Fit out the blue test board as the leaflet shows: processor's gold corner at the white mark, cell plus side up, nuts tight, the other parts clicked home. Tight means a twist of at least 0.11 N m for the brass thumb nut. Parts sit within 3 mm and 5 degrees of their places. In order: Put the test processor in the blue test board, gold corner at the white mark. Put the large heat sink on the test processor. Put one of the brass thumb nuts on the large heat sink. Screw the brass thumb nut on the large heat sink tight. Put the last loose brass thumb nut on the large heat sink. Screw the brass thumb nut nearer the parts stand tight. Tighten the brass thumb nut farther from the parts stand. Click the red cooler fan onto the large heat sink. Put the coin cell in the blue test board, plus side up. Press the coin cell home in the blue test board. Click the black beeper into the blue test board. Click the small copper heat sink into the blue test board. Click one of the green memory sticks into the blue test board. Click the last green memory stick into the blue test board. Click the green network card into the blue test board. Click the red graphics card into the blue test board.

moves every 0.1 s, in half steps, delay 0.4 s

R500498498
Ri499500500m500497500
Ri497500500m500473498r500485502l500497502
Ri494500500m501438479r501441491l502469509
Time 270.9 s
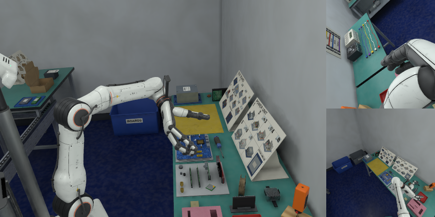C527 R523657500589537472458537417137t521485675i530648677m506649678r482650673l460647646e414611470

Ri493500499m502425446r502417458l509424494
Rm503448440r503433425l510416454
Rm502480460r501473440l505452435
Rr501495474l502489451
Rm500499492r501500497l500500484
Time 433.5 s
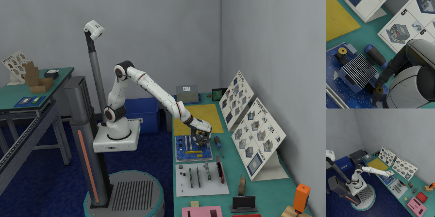C527 R535748616500600499596500526004t522549677i523584678m509564599r486559588l469558579e430642660

Rt489508500i509492500
R498498502t498509499i503493499
Rt506510499i498491498
Rt509510498i495490497
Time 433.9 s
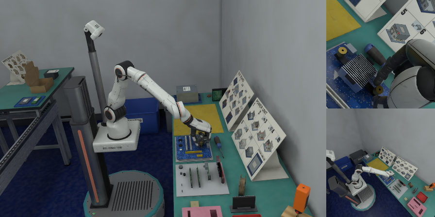C527 R535748616500600499597500526007t513547677i531585678m509564599r486559588l469558579e430642660

Rt509506500i495493498
Ri496494498
Rt510505499i496494497
Rt512505498i496494497
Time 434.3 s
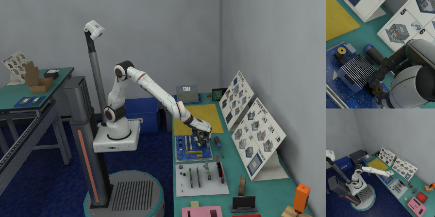C527 R535748616500600499597500526000t508556676i536576677m509564599r486559588l469558579e430642660

Rt513505498i495494497
Rt514506498i495494497
Rt514508497i495493496
Rt514509497i496492496
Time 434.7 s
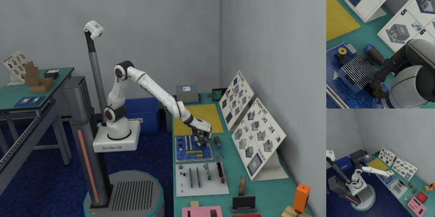C527 R535748616500600499596500526000t509555676i532578678m509564599r486559588l469558579e430642660

Rt513510497i498491497
Rt508498500i498502500
Rt506496500i498504500
Rt503495500i498505500
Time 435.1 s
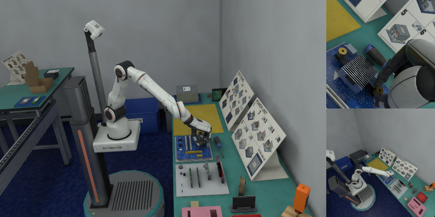C527 R535748616500600499596500526000t514551676i525581677m509564599r486559588l469558579e430642660

Rt497497500i503503500
Rt490500500i509500500
Rt485505500i513496500
Rt487508500i512493500
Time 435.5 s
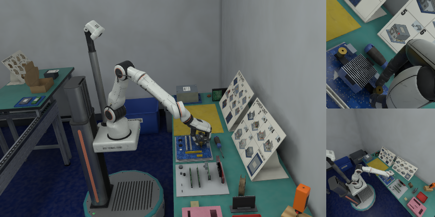C527 R535748616500600499596500526006t523547676i522585678m509564599r486559588l469558579e430642660

Rt494509500i505492500
Rt503510500i499492499
Rt508511499i495490498
Rt510506500i495493498
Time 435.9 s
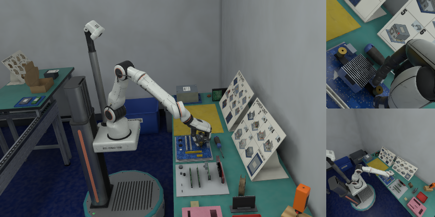C527 R535748616500600499597500526005t510548676i534584678m509564599r486559588l469558579e430642660

Rt510505499
Rt510505499i497494497
Rt511505498i496494497
Rt513506498i496494497
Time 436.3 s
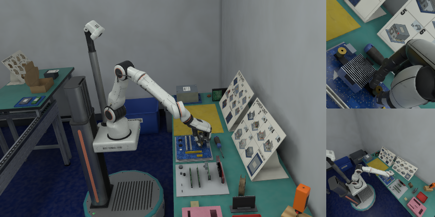C527 R535748616500600499597500526000t508556677i535576678m509564599r486559588l469558579e430642660

Rt514506498i495494497
Rt515507498i495493497
Ri495492497
Rt514510497
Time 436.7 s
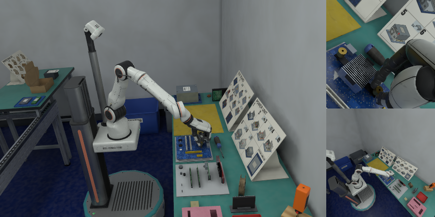C527 R535748616500600499596500526000t509554676i531578678m509564599r486559588l469558579e430642660

Rt509510497
Rt508506498i500495498
Rt507499499i499502499
Rt507495500i498506500
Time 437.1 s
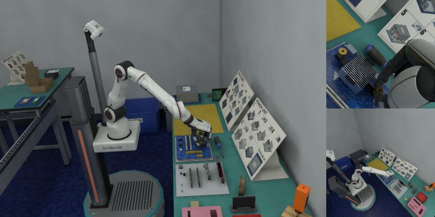C527 R535748616500600500596500526001t515550676i524581678m509564599r486559588l469558579e430642660

hold
Rt500497500
Ri501501500
hold
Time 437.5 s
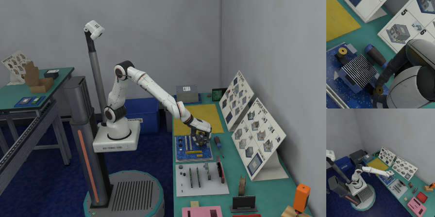C527 R535748616500600499596500526005t521548676i523584678m509564599r486559588l469558579e430642660

Ri499500500
Ri499501500m500500503r500499502l501498503
Rt499500500r500497505l501498504
Rt499499501i500503500m500500503r500498505l501498504
Rt499498501m499500502r500500503
Rm499499502r500500501l501500502
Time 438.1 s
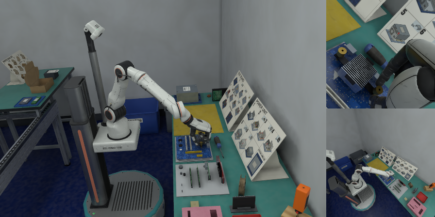C527 R535748616500600499597500526010t522545676i522587678m509564599r486559588l469558579e430642660

R498500500m500499502
hold
R498500500m500499501
Ri499500500
R498500502
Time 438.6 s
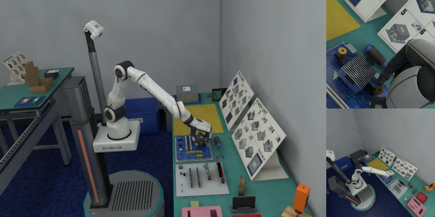C527 R535748616500600499597500526013t521543677i522590678m509563603r486557593l470555584e430642660

hold
R498500500
R498500500
R498500500
hold
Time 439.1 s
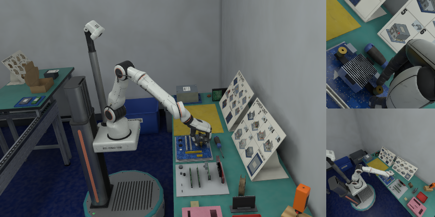C527 R535748616500600499597500526012t521543677i522590678m509562605r486557594l470556585e430642660

R498500500
hold
R498500500
hold
hold
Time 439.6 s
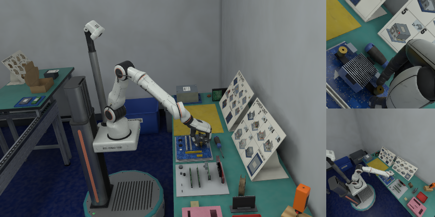C527 R535749616500600499597500526012t521543677i522590678m509562605r486557594l470556585e430642660

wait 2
R498496502
R498494502
R498494500
R498494500
R498494500
hold
